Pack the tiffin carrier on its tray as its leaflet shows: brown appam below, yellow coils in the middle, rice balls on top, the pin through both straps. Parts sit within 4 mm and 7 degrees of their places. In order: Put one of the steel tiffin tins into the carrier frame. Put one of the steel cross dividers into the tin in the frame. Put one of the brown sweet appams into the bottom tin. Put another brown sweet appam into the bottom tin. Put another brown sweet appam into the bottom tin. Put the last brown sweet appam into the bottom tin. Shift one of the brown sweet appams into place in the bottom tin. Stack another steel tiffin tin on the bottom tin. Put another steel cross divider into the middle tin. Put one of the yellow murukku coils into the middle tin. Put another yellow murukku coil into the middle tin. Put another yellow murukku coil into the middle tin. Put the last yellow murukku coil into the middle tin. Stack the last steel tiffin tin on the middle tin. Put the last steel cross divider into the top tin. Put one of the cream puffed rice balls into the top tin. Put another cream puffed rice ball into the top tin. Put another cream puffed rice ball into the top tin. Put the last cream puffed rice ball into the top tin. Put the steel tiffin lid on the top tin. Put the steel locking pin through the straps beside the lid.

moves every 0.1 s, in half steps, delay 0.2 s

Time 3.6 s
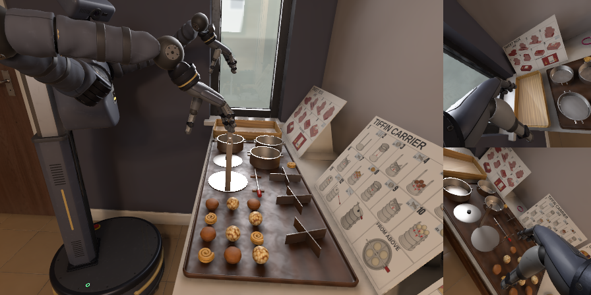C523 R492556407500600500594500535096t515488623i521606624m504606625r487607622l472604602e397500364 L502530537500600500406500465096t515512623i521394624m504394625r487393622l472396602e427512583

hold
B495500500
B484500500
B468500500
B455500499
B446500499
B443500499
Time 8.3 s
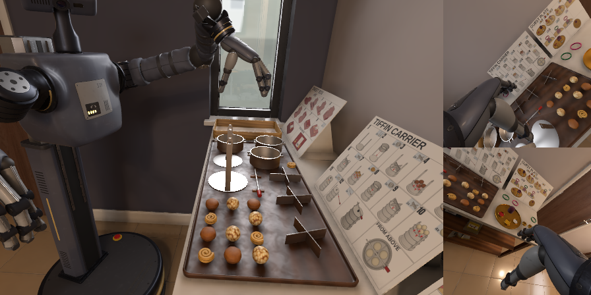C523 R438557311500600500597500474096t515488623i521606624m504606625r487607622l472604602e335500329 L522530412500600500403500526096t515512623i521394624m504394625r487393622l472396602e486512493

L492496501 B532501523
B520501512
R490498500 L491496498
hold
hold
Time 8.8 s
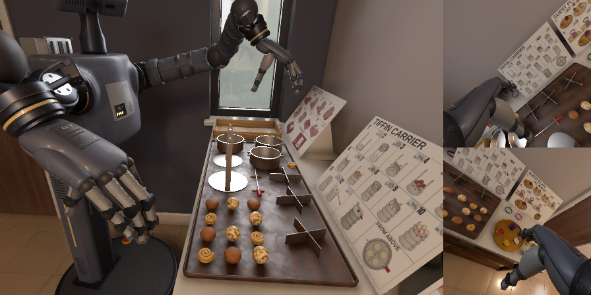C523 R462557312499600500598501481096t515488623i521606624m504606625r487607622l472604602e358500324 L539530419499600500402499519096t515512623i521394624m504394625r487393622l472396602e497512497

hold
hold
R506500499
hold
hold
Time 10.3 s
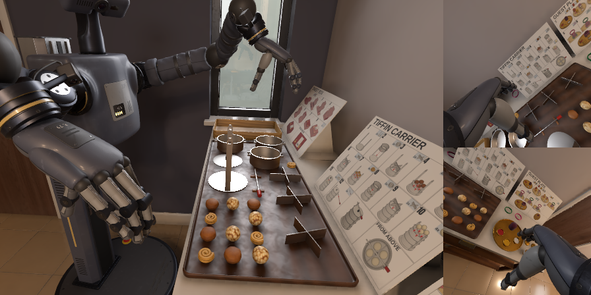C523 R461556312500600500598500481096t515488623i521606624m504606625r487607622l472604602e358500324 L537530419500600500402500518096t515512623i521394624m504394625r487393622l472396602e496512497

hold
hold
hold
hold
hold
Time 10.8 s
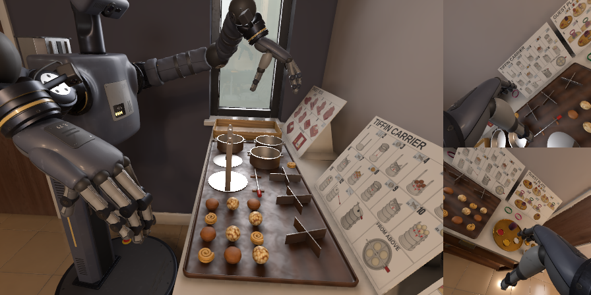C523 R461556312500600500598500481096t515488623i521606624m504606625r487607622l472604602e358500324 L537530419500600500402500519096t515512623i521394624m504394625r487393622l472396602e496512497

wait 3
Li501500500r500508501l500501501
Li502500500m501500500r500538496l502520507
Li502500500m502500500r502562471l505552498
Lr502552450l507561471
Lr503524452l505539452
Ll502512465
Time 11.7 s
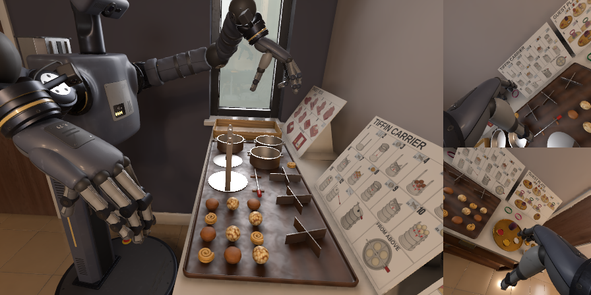C523 R461556312500600500598500481096t515488623i521606624m504606625r487607622l472604602e358500324 L537530419500600500402500519096t515512623i523394624m506394625r489456592l477450598e496512497

Ll500499484
hold
L500512512498506498500t500492501i500511501m500508500l500499497
L502534534495516495500t500488501i500515501m500512500
L505556558495524493500t500487501i501513500m500512500
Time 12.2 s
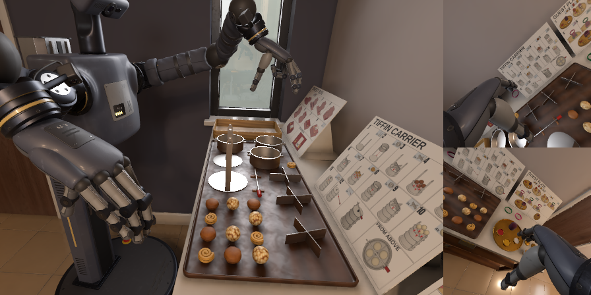C523 R461556312500600500598500481096t515488623i521606624m504606625r487607622l472604602e358500324 L537530420500600500402501520096t515510624i523398625m506396625r490460566l478461561e497513499

L506568574492532491500t500488500i501511500m500512500
L505574580490536492500t500487500i500512500m500512500
L505576580490536492500t500488500i500512500m500512500
L505576578492534491500t500488500i500512500m500512500e461564615
L505576578492536489500t500490500i500512500m500512500
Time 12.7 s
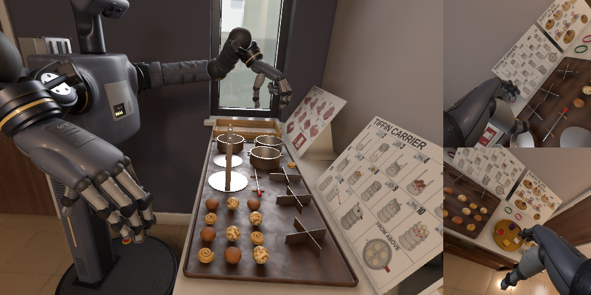C523 R461556312500600500598500482096t515488623i521606624m504606625r487607622l472604602e358500324 L539548438507599491412510547055t515489624i524420625m506417625r490460566l478461560e495531527

L505576578490536492500t500491500i500512500m500512500
L507576578490536492500t500491500i500506500m500511500
L507578578490534490500t500491500i500504500m500505500
L507578578490534490500t500496500m500504500
L507576578492536489500i500501500m500501500
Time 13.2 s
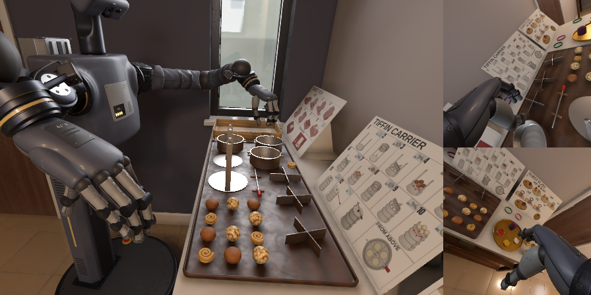C523 R461556312500600500598500482096t515488623i521606624m504606625r487607622l472604602e358500324 L540569458512597480433523571025t515474625i524435626m506434625r490460566l478461560e479545553

L509576580492536489500t500496499i499503499m500504499r500499499l501500499
L509576578492536489500t500498500i499500500m500501500r500499500l501500500
L506576576492536491500i500499500
L506564566492532491500
L503548550493524493500
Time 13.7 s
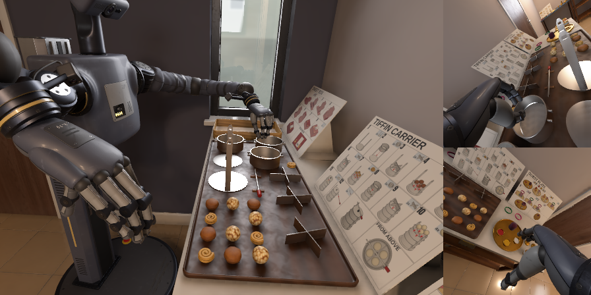C523 R461556312500600500598500481096t515488623i521606624m504606625r487607622l472604602e358500324 L542589479512594468461534586019t515471624i523436625m506437625r490460566l479461560e466554563

L501530528497516494500
L500514512
L500502502500502500500
hold
hold
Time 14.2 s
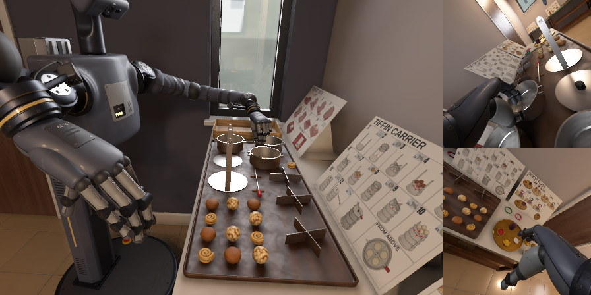C523 R461556312500600500598500481096t515488623i521606624m504606625r487607622l472604602e358500324 L543596486511593464473538589020t515471625i524435625m506436625r490459566l479461560e465558562

hold
hold
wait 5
L500522500e500502498
L500544500e503510493
L500552500
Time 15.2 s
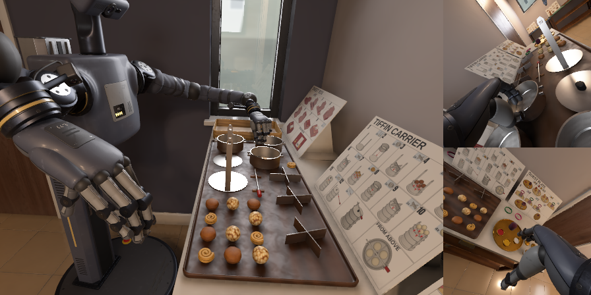C523 R461556312500600500598500481096t515488623i521606624m504606625r487607622l472604602e358500324 L543598486511593464473538589020t515471625i524435625m506436625r490459566l479461560e465558562

L500542500500502500500
L500524500
hold
hold
L498500500t500495500i500504500m500504500
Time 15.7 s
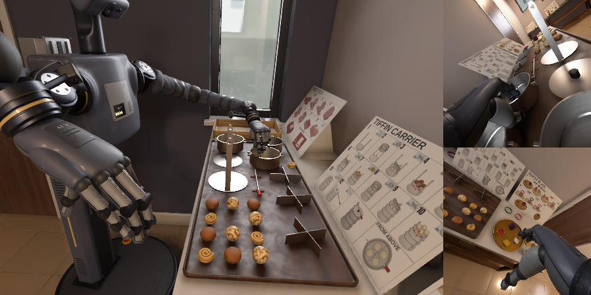C523 R461556312500600500598500481096t515488623i521606624m504606625r487607622l472604602e358500324 L543607486511593464474538589020t515471625i524435625m506436625r490459566l479461560e465562560

Li500505500m500505500
L500500500t500495500i500505500m500505500
Lt500495500i500505500m500505500
Lt500495500i500505500m500505500
Lt500495500i500505500m500506500
Lt500495500i500506500m500503500
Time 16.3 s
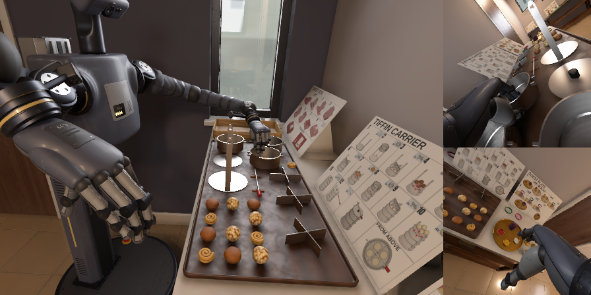C523 R461556312500600500598500481096t515488623i521606624m504606625r487607622l472604602e358500324 L543607486511593464474538589006t515464625i524442626m506443626r490459566l479461560e465562561

Lt500496499i500502500m500502499
Lt501490496i499504498m500505497r500500498l500500498
Lt501486494i498506497m500506496r500500497
Lm500507496l500500497
Lt501487496i499506498m499508497r500500497
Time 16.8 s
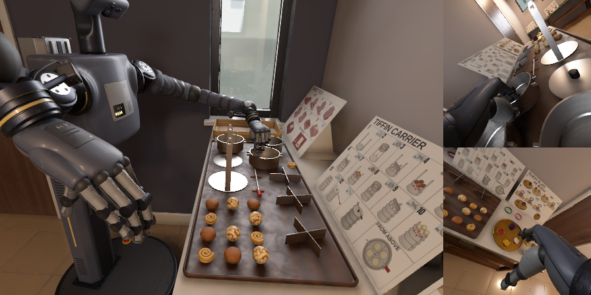C523 R461556312500600500598500481096t515488623i521606624m504606625r487607622l472604602e358500324 L543607486511593464474538589001t515461625i524445626m506445626r490459565l479461559e465562561

Lm499508497r500500497l501500498
Lt502487496r500500497l501499498
hold
L500498500r500500497l500500498
L500484500
L500468498500498500500r499499497l500500498
L499452484500492500500
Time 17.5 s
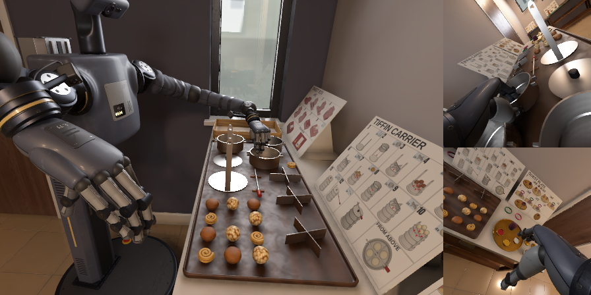C523 R461556312500600500598500481096t515488623i521606624m504606625r487607622l472604602e358500324 L543606486510593464474538589000t515461625i524446626m506446626r491460559l479460554e465561561

L498444468500484500500t502486495i498507497l500499498
L498446445500476500500t502484494i498508497m500508496r500499499
L498452427500468500500t502482493m499509495l500499499
L495456422500464500500i498509497m499510495r500498499
L494458424498466498500t502482493
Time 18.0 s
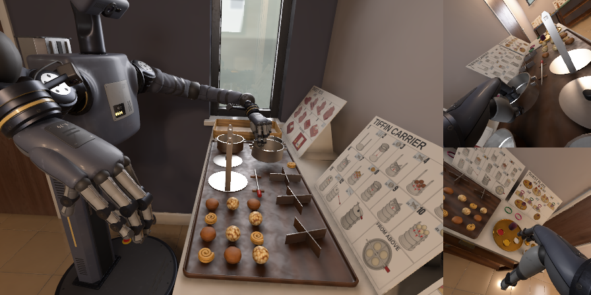C523 R461556312500600500598500481096t515488623i521606624m504606625r487607622l472604602e358500324 L543594478515593467462537585000t515461624i524446625m507446626r490458557l478459551e466555562

L488460429498466498500e526494479
L485462432498466500500e527516470
L483460434498464500500e531524461
L480460437498462500500
L476458439500460498500
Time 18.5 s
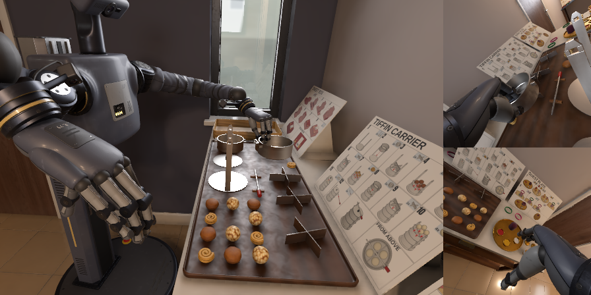C523 R461556312500600500598500481096t515488623i521606624m504606625r487607622l472604602e358500324 L540584458525593473438537569000t515461624i524446626m506446626r490457556l478458551e474555555

L471458444500462498500
L466458448500462498500
L460460451500462500500
L455460454500462500500
L451460458500464500500e547486404
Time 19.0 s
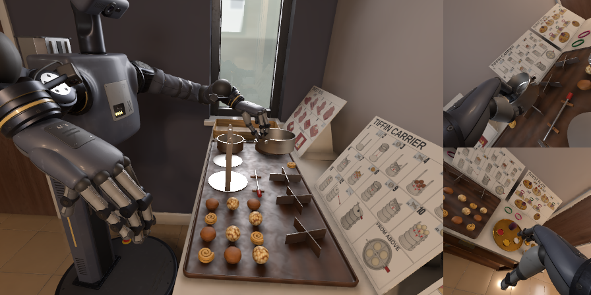C523 R461556312500600500598500481096t515488623i521606624m504606625r487607622l472604602e358500324 L533573443533593482418538543000t515461624i524446626m506446626r490457556l478458551e486560537

L444460464500464500500
L441460468502464500500
L446468474502468500500e529464409
L455476478500478502500e526422442
L463480487500482502500e526360475
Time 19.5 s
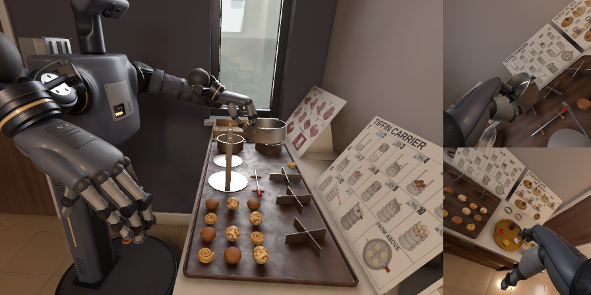C523 R461556312500600500598500481096t515488623i521606624m504606625r487607622l472604602e358500324 L519562433538592493409538514000t515461624i524446626m506446626r490457556l478458551e496555511

Re500504500 L468482492502482500500e514338477
L460476493502478502500e496334458
L442468487500472502500e477324433
L432468486500468500500e456334419
L434468486500468500500e446364419
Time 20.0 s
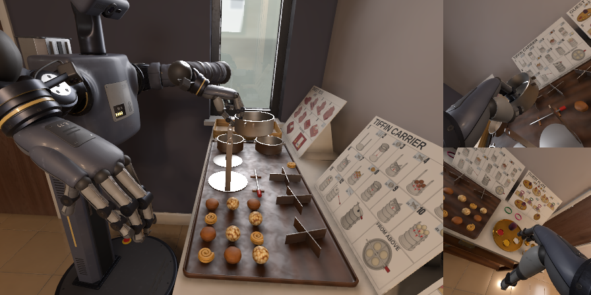C523 R461556312500600500598500481096t515488623i521606624m504606625r487607622l472604602e358499324 L508557430537593501407538496000t515461624i524446626m506446626r490457556l478458551e497514500

L443478490500472500500e448406430
L458494494500480500500e464446448
L475506497500488502500e480474467
L489504498e491490485
Le497498496
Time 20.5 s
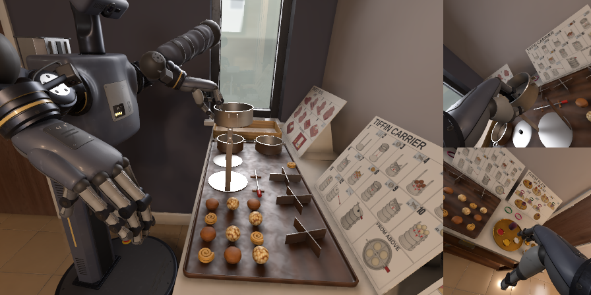C523 R461556312500600500598500481096t515488623i521606624m504606625r487607622l472604602e358500324 L494552428537592510411538474000t515461624i524446626m506446626r490457556l478458551e486492484

hold
hold
hold
L502522502e500496498
L505544503498502502500e495492493
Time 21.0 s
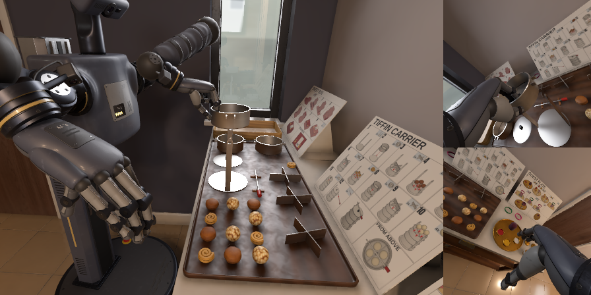C523 R461556312500600500598500481096t515488623i521606624m504606625r487607622l472604602e358500324 L493552427536593511411537473000t515461624i524446626m506446626r490457556l478458551e486492483

L505558503e488486482
L502562502e493500473
L500556500e510528478
L498544500e524548489
L498542500t503482493i498509496e529558492
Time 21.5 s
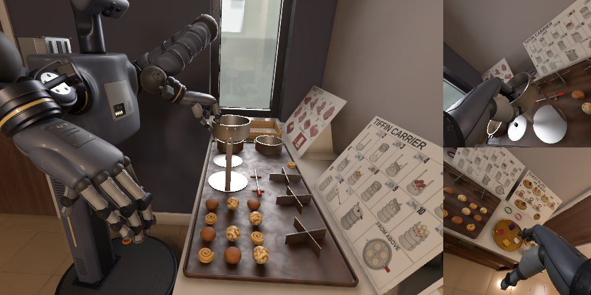C523 R461556312500600500598500481096t515488623i521606624m504606625r487607622l472604602e358500324 L494565428535593510411536474000t515461624i524446626m506446626r490457556l478458551e486493479

L498550500e531568492
L498562500e531582490
L498570500e529590492
L500574500e520584490
L500574502e512572488
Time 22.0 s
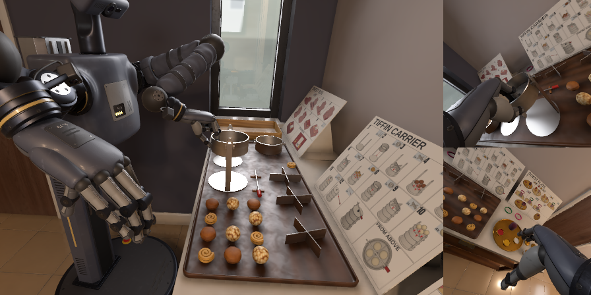C523 R461556312500600500598500481096t515488623i521606624m504606625r487607622l472604602e358500324 L493580428535593510411536474000t516461624i524446625m506446626r490457556l478458551e493513476

L500574502500500500500e508566490
L498572500e504566491
L500562500e503556495
L500546500e502544498
L500524500e499520496
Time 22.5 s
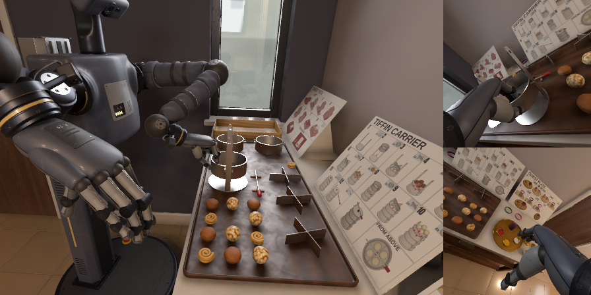C523 R461556312500600500598500481096t515488623i521606624m504606625r487607622l472604602e358500324 L493600428534593510410536474000t516461624i524446625m506446626r490457556l478458551e496531474

Le500508500
L498498500
hold
hold
hold
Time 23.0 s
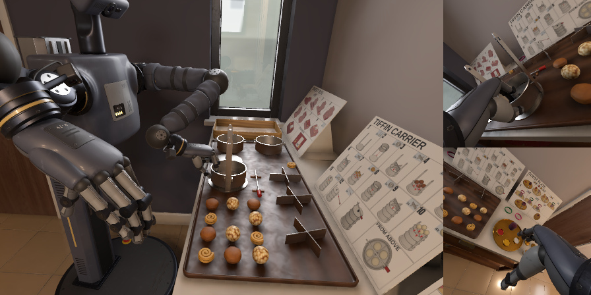C523 R461556312500600500598500481096t515488623i521606624m504606625r487607622l472604602e358500324 L493604428534593510410536474000t516461624i524446625m506446626r490457556l478458551e496534474

L500502500502500500500
L498504500502502502500t502486495i498507497m499507496
L498504502t501495499i499502499m500502499
Lt500501500i500499500m500499500
Lt500502500i500498500m500498500
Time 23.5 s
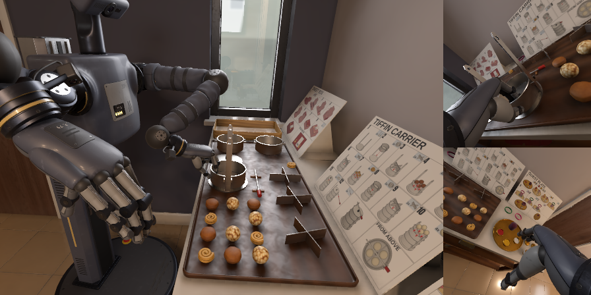C523 R461556312500600500598500481096t515488623i521606624m504606625r487607622l472604602e358500324 L493605428534594511410535475001t516461625i524445625m506446626r490457556l478458551e496534474

L500500500t500503500i500497500m500497500
Lt500504500i500496500m500496500
Lt500506500i500495500m500494500r500502503l500500503
Lt500503500r500503504l500501503
Lm500498499r500501505l501502506
